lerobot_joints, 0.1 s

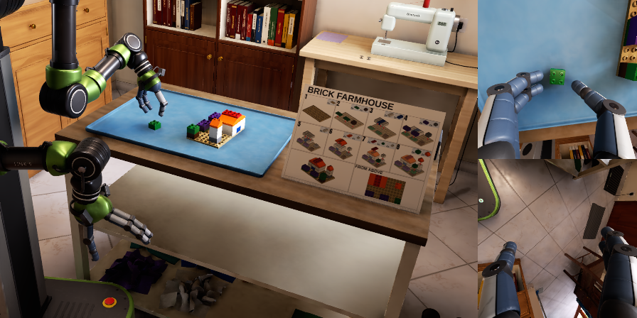R joints 1 -33 129 0 -105 1, 307 -226 40, 52 -2 -86, 86 -3 52, 126, tips 0 -75 146, 12 74 147, -12 74 147. L joints 72 -17 123 43 -103 83, 246 475 76, 11 17 -98, 85 -53 1, 44, tips 0 31 145, 12 -30 146, -12 -30 147. Torso joints 643. Base. Camera 586 -1149 817, -2 87 -49, 100 6 7
{"right_j1.pos": 1.3, "right_j2.pos": -32.9, "right_j3.pos": 129.0, "right_j4.pos": 0.0, "right_j5.pos": -104.9, "right_j6.pos": 0.5, "right_grip.pos": 100, "right_thumb_x.pos": 0.0, "right_thumb_y.pos": -74.9, "right_thumb_z.pos": 145.6, "right_index_x.pos": 11.5, "right_index_y.pos": 73.7, "right_index_z.pos": 146.7, "right_middle_x.pos": -11.5, "right_middle_y.pos": 73.7, "right_middle_z.pos": 146.7, "left_j1.pos": 72.4, "left_j2.pos": -16.9, "left_j3.pos": 123.1, "left_j4.pos": 43.1, "left_j5.pos": -102.6, "left_j6.pos": 82.8, "left_grip.pos": 35, "left_thumb_x.pos": 0.0, "left_thumb_y.pos": 30.9, "left_thumb_z.pos": 145.5, "left_index_x.pos": 11.5, "left_index_y.pos": -29.8, "left_index_z.pos": 146.4, "left_middle_x.pos": -11.5, "left_middle_y.pos": -29.8, "left_middle_z.pos": 146.6, "t1.pos": 642.9, "forward.pos": 0.0, "left.pos": 0.0, "turn_left.pos": 0.0}

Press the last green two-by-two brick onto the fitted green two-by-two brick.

{"right_j1.pos": 1.2, "right_j2.pos": -32.9, "right_j3.pos": 129.1, "right_j4.pos": 0.0, "right_j5.pos": -105.0, "right_j6.pos": 0.6, "right_grip.pos": 100, "right_thumb_x.pos": 0.0, "right_thumb_y.pos": -74.8, "right_thumb_z.pos": 145.6, "right_index_x.pos": 11.5, "right_index_y.pos": 73.6, "right_index_z.pos": 146.8, "right_middle_x.pos": -11.5, "right_middle_y.pos": 73.6, "right_middle_z.pos": 146.8, "left_j1.pos": 71.8, "left_j2.pos": -15.2, "left_j3.pos": 121.7, "left_j4.pos": 42.8, "left_j5.pos": -104.6, "left_j6.pos": 85.2, "left_grip.pos": 35, "left_thumb_x.pos": 0.0, "left_thumb_y.pos": 30.9, "left_thumb_z.pos": 145.5, "left_index_x.pos": 11.5, "left_index_y.pos": -30.1, "left_index_z.pos": 146.4, "left_middle_x.pos": -11.5, "left_middle_y.pos": -29.9, "left_middle_z.pos": 146.6, "t1.pos": 642.8, "forward.pos": 0.0, "left.pos": -0.1, "turn_left.pos": 0.0}
